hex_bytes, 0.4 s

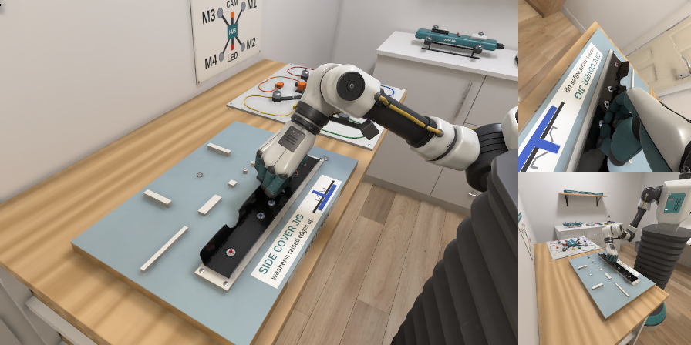R 52 424 494, -17 98 12, -60 0 -80, 0, tips 17 38 103, 19 54 104, 7 43 71, -10 40 63, -21 39 57. Base. Camera 459, 2 61 80, 100 -4 0

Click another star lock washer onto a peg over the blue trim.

8067FC8387F87FB800FFF8008008008008008008018047D38028017D97FA8077E7800800800
